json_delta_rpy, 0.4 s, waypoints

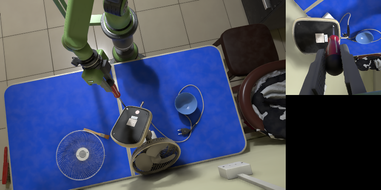R 339 -21 393, 40 31 -86, -92 20 -35, 24. Camera 525 87 1193, -19 1 -98, 4 100 0

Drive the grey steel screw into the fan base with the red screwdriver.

{"arm": {"position": {"x": -0.2, "y": 0.7, "z": 0.6}, "rotation": {"roll": -25.9, "pitch": -5.0, "yaw": 49.9}, "grip": 0.00}}
